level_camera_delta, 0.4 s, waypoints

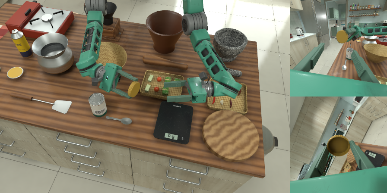R -43 727 566, 83 -7 -56, -31 76 -57, 63. L 93 729 553, -100 3 -7, -6 28 96, 83. Base. Camera 1019, 1 81 59, 100 -1 0

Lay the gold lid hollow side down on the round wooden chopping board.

R539502521497467510496 L482499518478527503500
